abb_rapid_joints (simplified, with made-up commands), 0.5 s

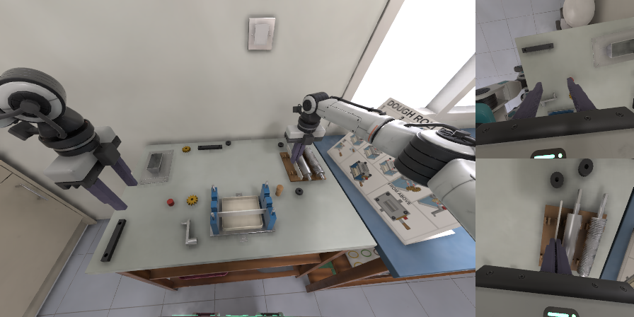R joints 80 23 -87 45 84 -82 18, 623 -244 40, 1 0 -100, 9 -100 0, 2. L joints 112 68 -106 122 -81 89 -32, 372 290 177, 0 0 -100, 100 7 0, 60. Torso joints 365. Base. Head 0 46. Camera 151 0 535, 70 0 -72, 0 -100 0
T_ROB_R: MoveAbsJ [79.9,22.6,-87.1,45.5,83.9,-82.4,18.1], v10, fine, tool0;
T_ROB_R: g_MoveTo 1.8;
T_ROB_L: MoveAbsJ [111.9,67.5,-105.8,122.4,-80.6,89.5,-32.2], v10, fine, tool0;
T_ROB_L: g_MoveTo 59.9;
Set_torso [365.0];
Set_base [0.0,0.0,0.0];
Set_head [0.0,45.9];

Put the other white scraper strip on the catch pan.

T_ROB_R: MoveAbsJ [90.3,26.6,-85.6,58.7,87.7,-94.0,10.5], v300, fine, tool0;
T_ROB_R: g_MoveTo 0.0;
T_ROB_L: MoveAbsJ [111.8,67.5,-106.1,122.4,-80.9,89.2,-32.2], v10, fine, tool0;
Set_torso [367.0];
Set_head [-0.2,45.9];
